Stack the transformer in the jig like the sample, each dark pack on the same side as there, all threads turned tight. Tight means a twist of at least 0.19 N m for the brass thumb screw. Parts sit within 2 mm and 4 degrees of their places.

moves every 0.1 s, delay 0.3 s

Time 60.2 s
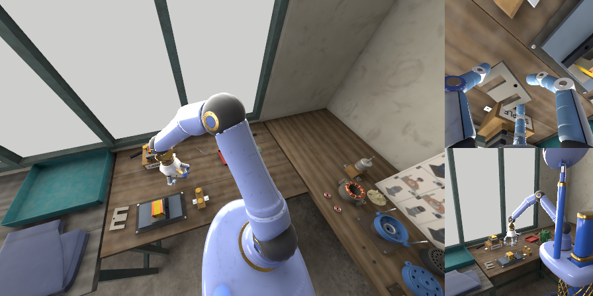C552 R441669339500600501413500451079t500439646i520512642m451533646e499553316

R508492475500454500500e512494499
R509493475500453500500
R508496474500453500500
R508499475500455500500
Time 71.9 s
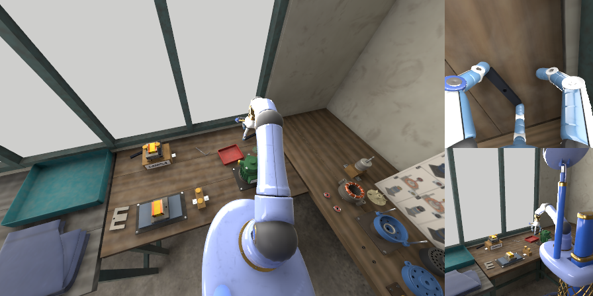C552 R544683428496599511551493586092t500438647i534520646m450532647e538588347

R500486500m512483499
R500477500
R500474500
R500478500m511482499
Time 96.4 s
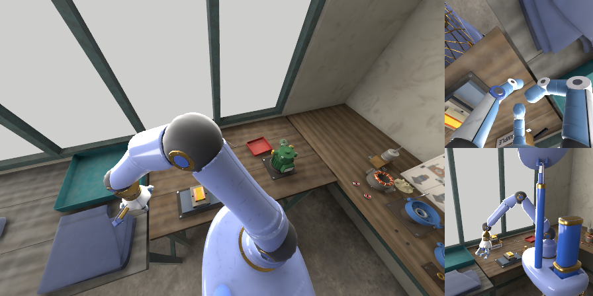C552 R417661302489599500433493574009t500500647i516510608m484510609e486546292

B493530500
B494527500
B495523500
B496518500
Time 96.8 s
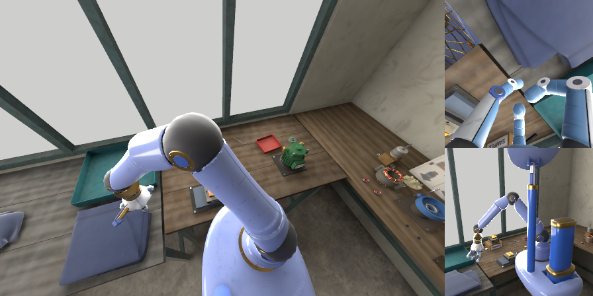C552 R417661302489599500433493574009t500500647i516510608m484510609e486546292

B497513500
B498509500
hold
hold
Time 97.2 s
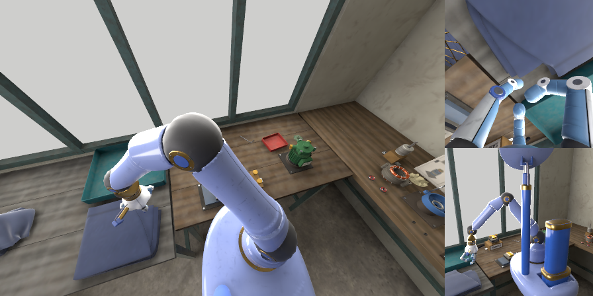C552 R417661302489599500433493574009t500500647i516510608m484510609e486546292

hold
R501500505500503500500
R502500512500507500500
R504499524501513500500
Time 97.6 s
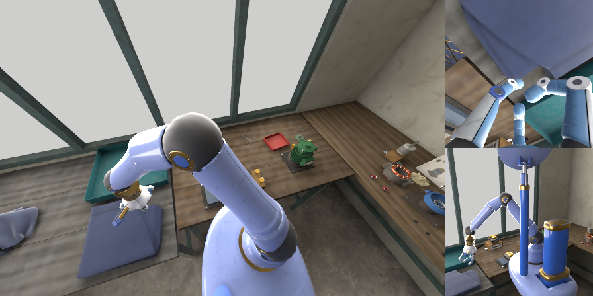C552 R417661302489599500433493574009t500500647i516510608m484510609e486546292

R506499534501519500500
R508500545501526501500
R510501555501532501500
R511501560501534502500
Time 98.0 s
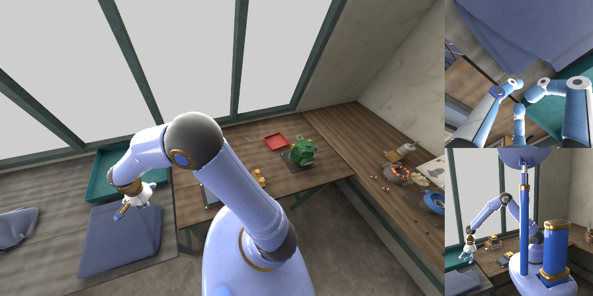C552 R418661307489599502441492580009t500500647i516510608m484510609e486546292

R511502561502535503500
R511503562502536503500
R511505562502536504500
R511507562502535505500
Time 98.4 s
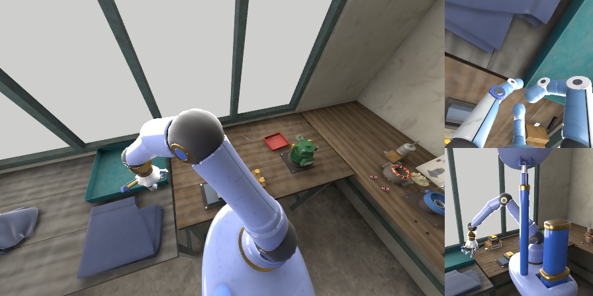C552 R422661329489599507480491598009t500500647i516510608m484510609e487548297

R511508563502535505500
R511509562502535506500
R511510562503535507500
R511512562503534508500
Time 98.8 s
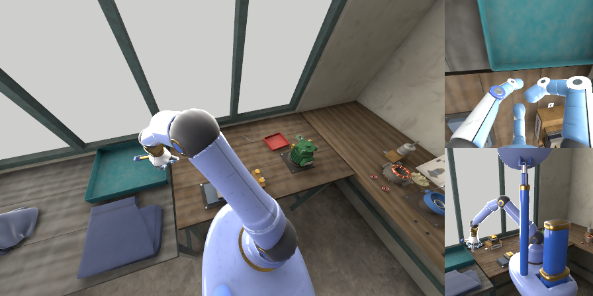C552 R427663356490598515533489594009t500500647i516510608m484510609e484553303

R510513562503534508500
R510514561503533509500
R510514557503531509500
R510512549502527508500
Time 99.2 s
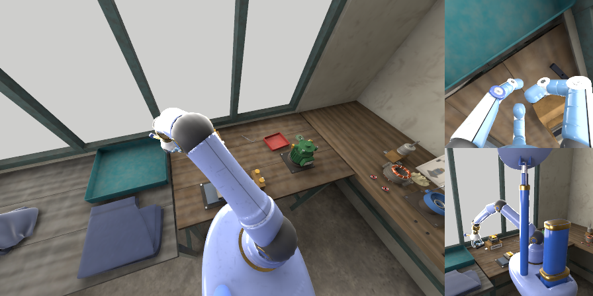C552 R432666379490597522571491570010t500500647i516510608m484510609e481564313

R507510539502522507500
R504507526502515505500
R503505517502509504500
R501502508501504502500
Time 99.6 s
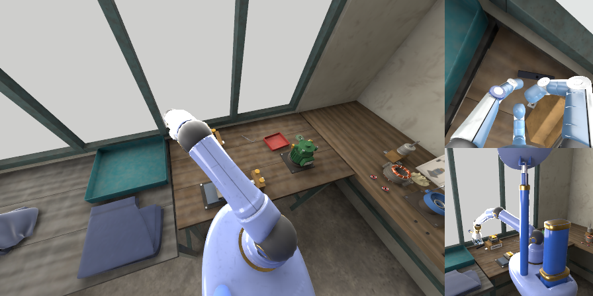C552 R436672404491595529595500530010t500500647i516510608m484510609e479578323

hold
hold
hold
R500500500
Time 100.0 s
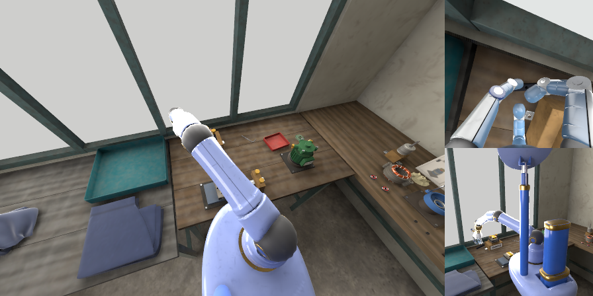C552 R438675414491594532599506510010t500500647i516510608m484510609e480585327

hold
hold
R499500500
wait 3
R499505500
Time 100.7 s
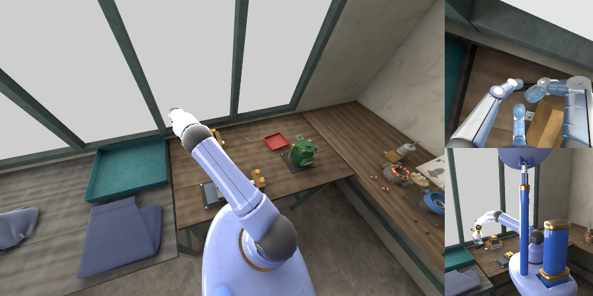C552 R438675414491594533599506510010t500500647i516510608m484510609e479585327

R499511500
R499516501
R499516501
R499513500
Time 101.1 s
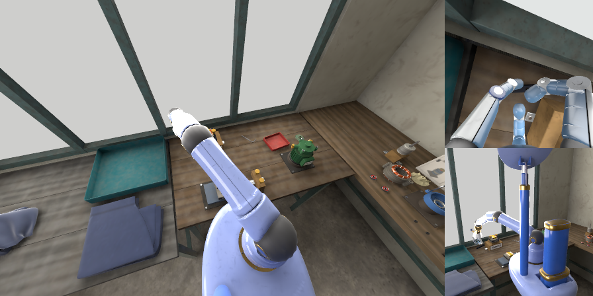C552 R438676414491594533599506510010t500500647i516510608m484510609e479586327

R500509499
R503504495
R506501491
R508499487
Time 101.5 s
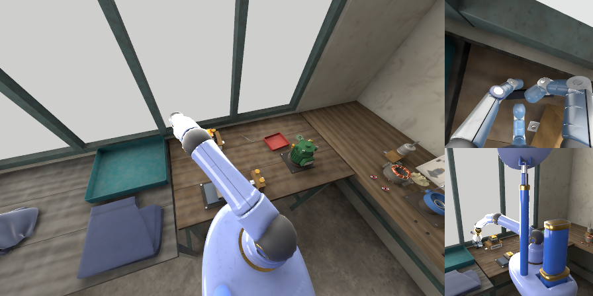C552 R437682414491594533599506511010t500500647i516510608m484510609e479590328

R510499485
R511499486
R512499488
R509499492
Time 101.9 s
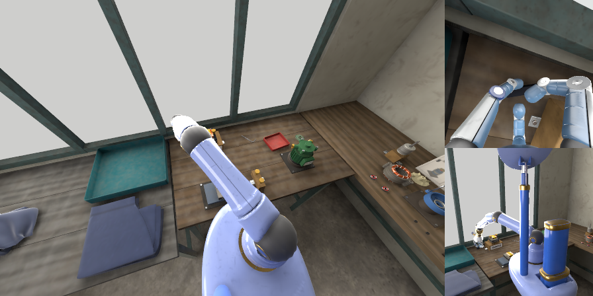C552 R440683410490594533599506511009t500500647i516510608m484510609e478586326

R505497495
R501490499
R499484501
R499481501
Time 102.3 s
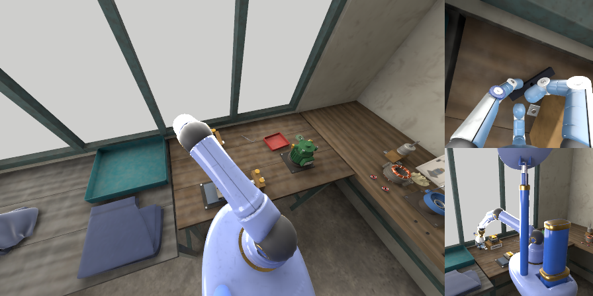C552 R444683406490594533599506511009t500500647i516510608m484510609e479579324

R500482500
R500489500
hold
hold
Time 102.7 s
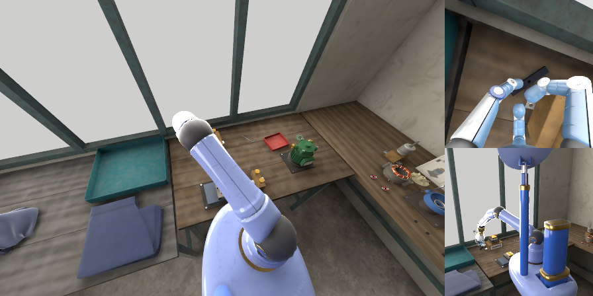C552 R444676406491594533599506510009t500500647i516510608m484510609e480576322

hold
R500496500500497499500
R500493501500492498500
R499488502500486497500
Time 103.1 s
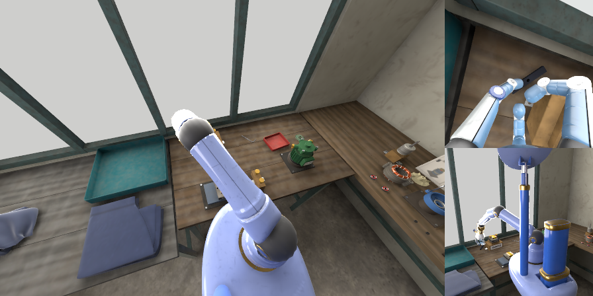C552 R444675406491594533599506510009t500500647i516510608m484510609e481575322

R499483504499480496500
R500478505499472494500
R500475506499466494500
R499478506500463494500
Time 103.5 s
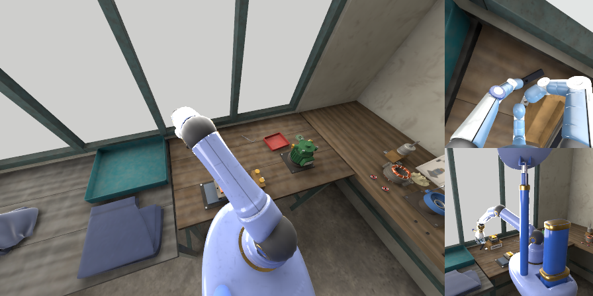C552 R444671407489594531597502525009t500500647i516510608m484510609e482573322

R499485506500462494500
R499495506501461495500
R499504507501461496500
R499513507501462497500
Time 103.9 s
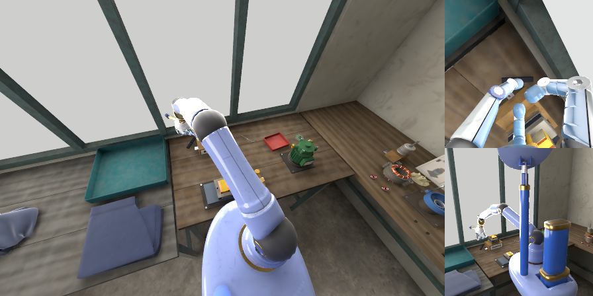C552 R443662409485596524573494569009t500500647i516510608m484510609e489572327

R499519506502464498500
R499520505502469499500
R500518504502474500500
R500514503502482500500
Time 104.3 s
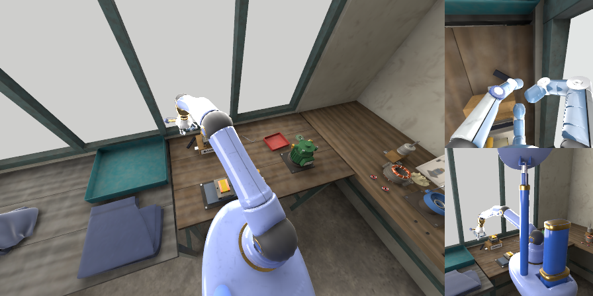C552 R442665411481597515524490597009t500500647i516510608m484510609e494579334

R500508502501489500500
R499504500
hold
hold
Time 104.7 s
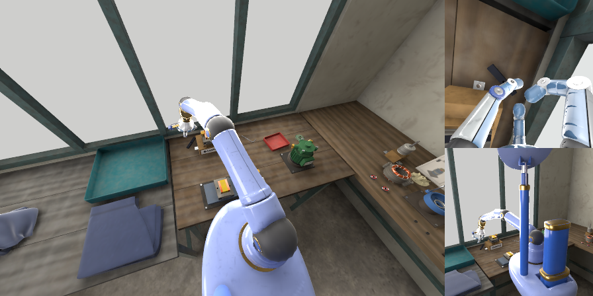C552 R442672412478597510491488599009t500500647i516510608m484510609e496587339

hold
Rt500496501i501500504m499500503
Rt500476507i509505522m491504521
Rt500452508i529517537m471516537
Rt500435501i543525533m457525533
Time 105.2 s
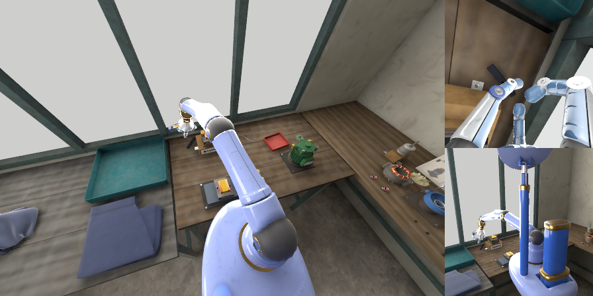C552 R442673412478597509488488599009t500500647i516510608m484510609e496589339

Rt500443493i545526516m455526516
Rt500464491
Ri514508498m486508498
hold
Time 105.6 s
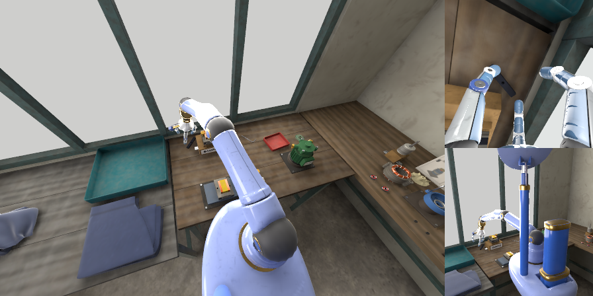C552 R442673412478597509488488599099t500443654i550529647m450529647e496589339

hold
R501504500501500500500t500506500i496497500m505498500
R501510499t500507500
R501515499501500500500i496497500m504498500
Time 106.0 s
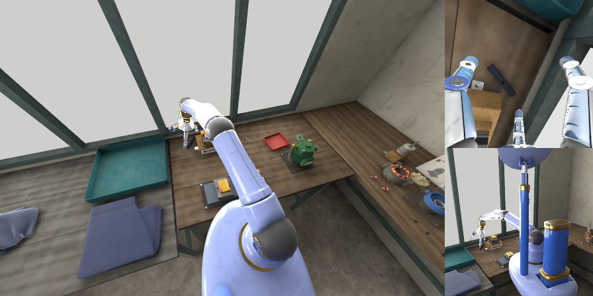C552 R442673412478597509488488599142t500419647i570541646m430541646e496589339

R501518499501500500500t500503500i496498500m504497500
R501517499t500502500i496498500
R501513499501500501500t500505500i495497500m505497500
R500509499t500509500i492495500m508495500
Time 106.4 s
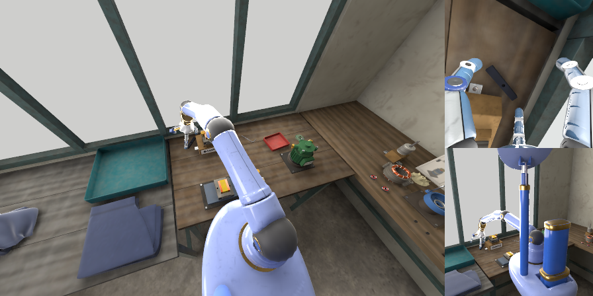C552 R442677412478597510488487598135t500425647i566537647m435538647e496590340

R500506500t500509500i490494500m510494500
Rt500509500i490495500m510494500
Rt500509500i490495500m511494500
Rt500508500i490494500m500499500
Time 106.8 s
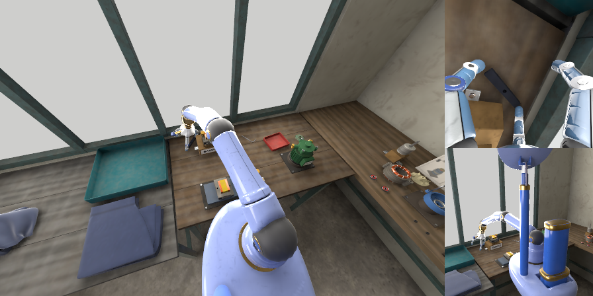C552 R443682412477597511488486598123t500430646i560534647m440535647e496591340

Rt500499501i490494500
Rt500499501i499499500m503497501
Rt500502501i498499500m510493501
Rt500507501i494497500m515491501
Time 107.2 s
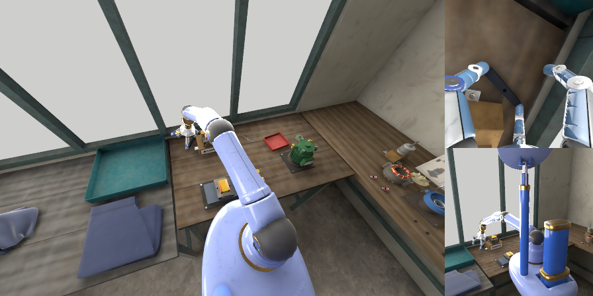C552 R443682412477597511488486598104t500436646i547527647m447532646e496592340

Rt500508501i492495499m515491500
Rt500512500i489494498m516488499
Rt500513500m513486499
R500501500
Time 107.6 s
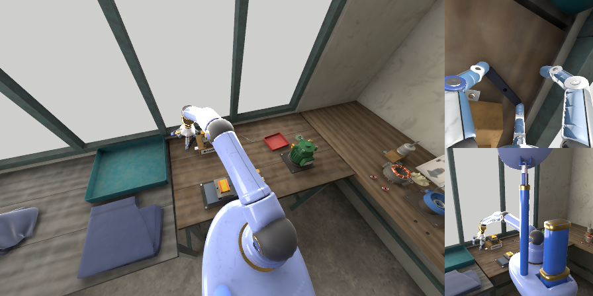C552 R443682412477597511488486598097t500436647i540523647m451532647e496592340

R500498500m511484499
R500492500
R500483500m510483499
R500473500
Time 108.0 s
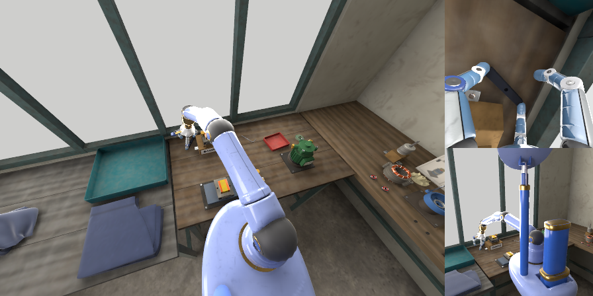C552 R443682412477597510488487598089t500437646i532519645m453533647e496592340

R500465500
R500460500
R500459500m510482499
R500459500
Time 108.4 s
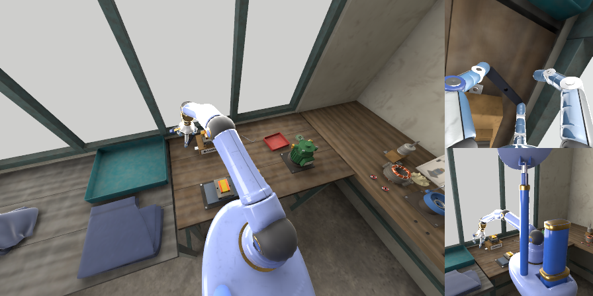C552 R443674412477597511488486598089t500437646i532518645m453532647e497588339

R501462500
R501470499
R500480500
R500489500
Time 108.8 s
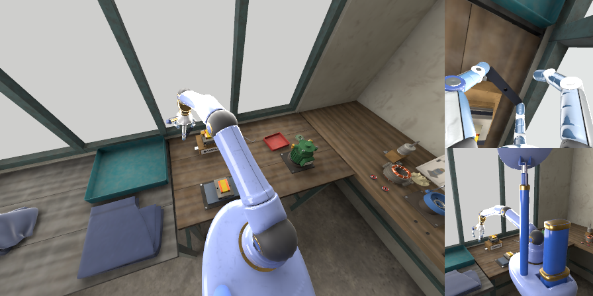C552 R443659412477597511488486598089t500437646i532518645m452532647e498580337

hold
hold
hold
B496501500
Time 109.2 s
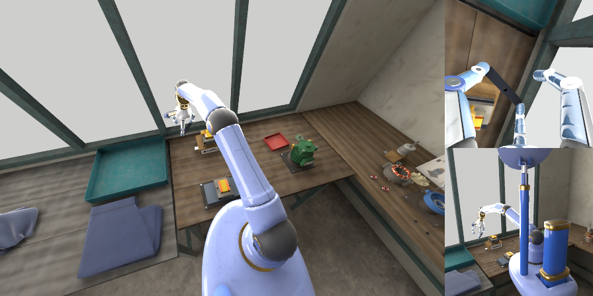C552 R443650412477597511489486598089t500437646i532518645m451531647e498577335

B484502500
B468504500
R500497497 B455505501
B449506501
Rt501513500m510483499 B451505501
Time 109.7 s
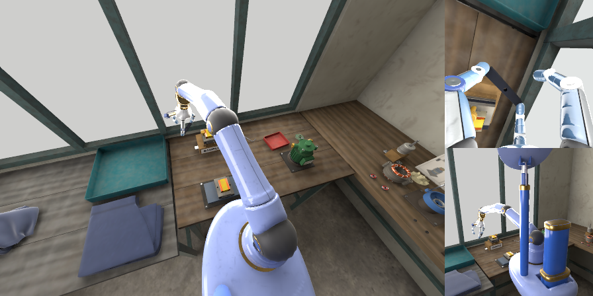C552 R443650411477597511488486598089t500437646i532518645m451531647e499577334

B459504500
B473503500
hold
hold
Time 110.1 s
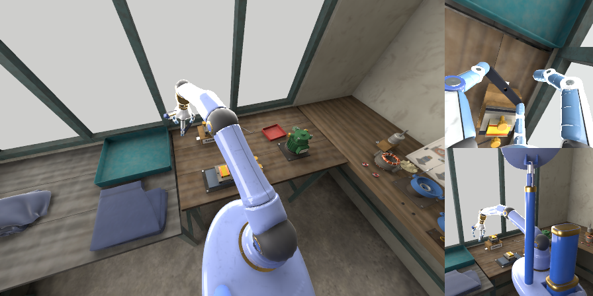C552 R443650412477597511488486598089t500437646i532518645m451531647e499577336

hold
hold
hold
hold
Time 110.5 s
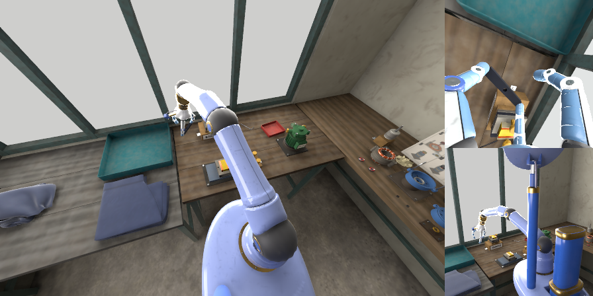C552 R443650412477597511489486598089t500437646i532518645m450531646e498577335

hold
hold
R504500497499504500500
R509500494498508499500
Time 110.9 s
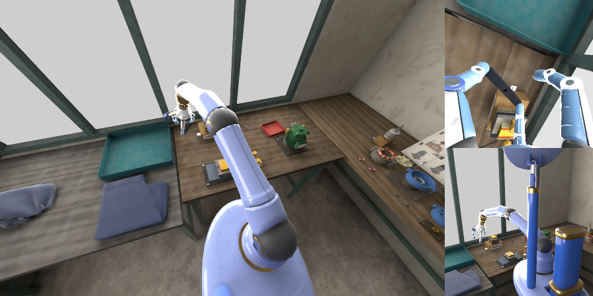C552 R443650412477597511489486598089t500437646i532518645m450531646e498577335

R517500488496515498500
R524500484495523498500
R532501478494531497500
R539502474493537496500
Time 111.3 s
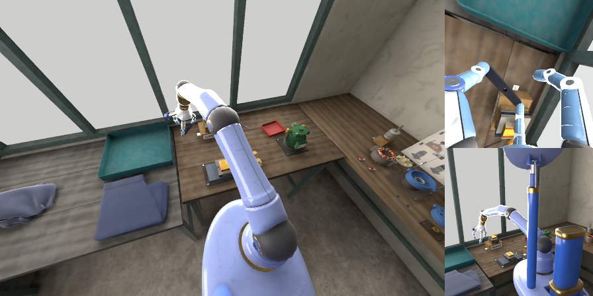C552 R444650411478597511494487599089t500437646i532518645m450531646e499575334

R543503471493541496500
R544505471494542496500
R544506470495543496500
R544507470496543495500
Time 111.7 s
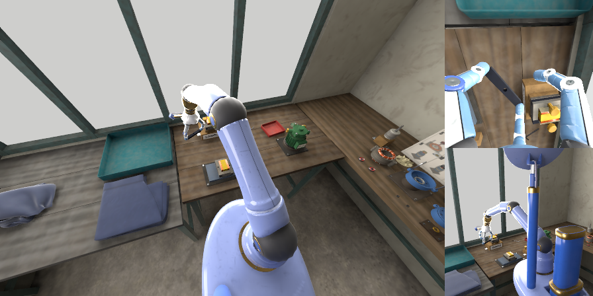C552 R458651402486598511536494593089t500437646i531518645m450531646e502561327

R545508470497544495500
R544508471498543495500
R544508470500544495500
R544509470501543495500
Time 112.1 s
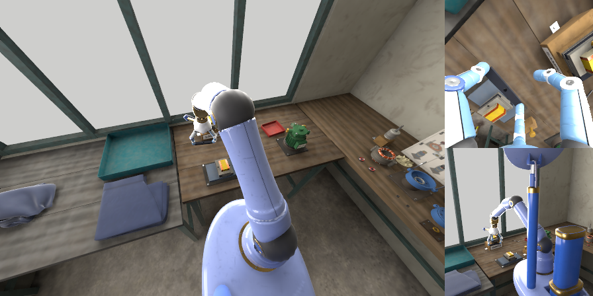C552 R477653389497599511584497554089t500437646i531518645m450531646e503550316

R545510471503543494500
R543511473504542494500
R539514474504538495500
R534516477504532496500
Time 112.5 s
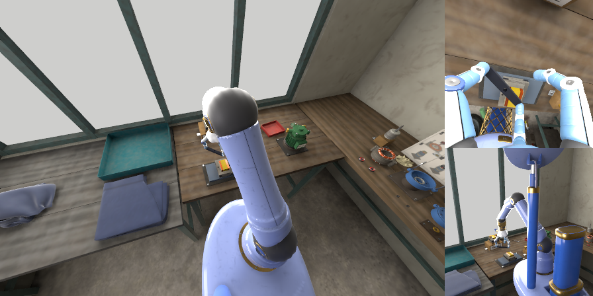C552 R496657376509599510599492492089t500437646i531518645m450531646e502545307

R525517484504524496500
R518515489503518497500
R510511494501510498500
R505509497500504499500
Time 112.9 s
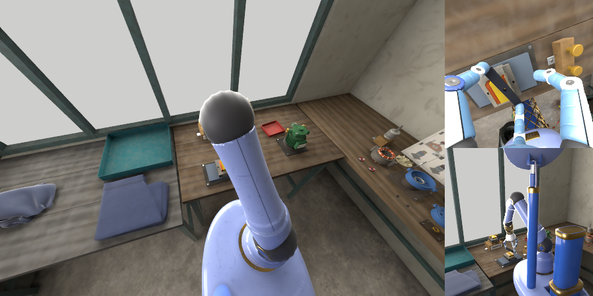C552 R512663365519598508580489441089t500437646i531518645m450531646e499543302

hold
hold
hold
hold
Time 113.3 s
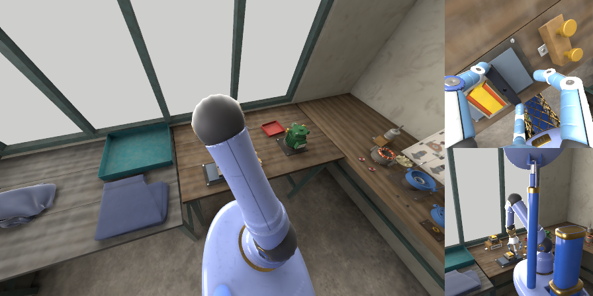C552 R518668362523597507568489427090t500437646i531518645m450531646e496546304

R499501500
R497503500
R496504500
R496504500499500499500
R497503500
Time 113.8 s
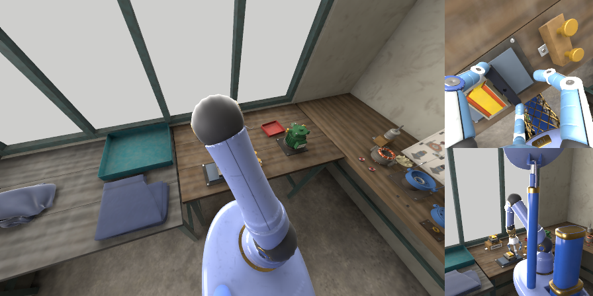C552 R518669362523597507568489427090t500437646i531518645m450531646e496546304

R498502500500500500500
R500502500
hold
hold
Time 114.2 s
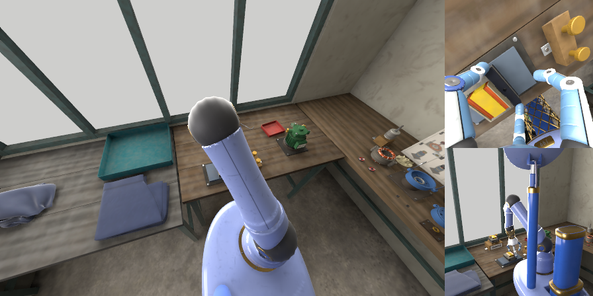C552 R516670362525597506568488427090t500437646i531518645m450531646e494548305

hold
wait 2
R500500499
hold
hold
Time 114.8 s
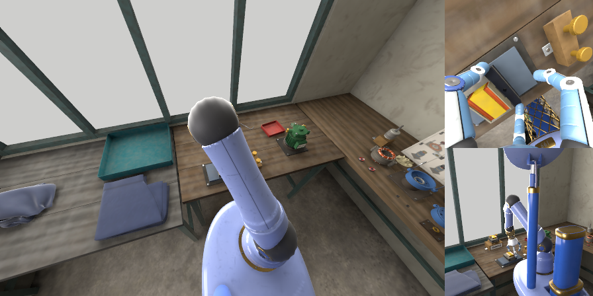C552 R516671362524597507568488427090t500437646i531518645m450531646e494548305

hold
Rt501507501m506493500
Rt500499500m500500501
Ri501501500m499500500
Rt500498500i502501500m499500500
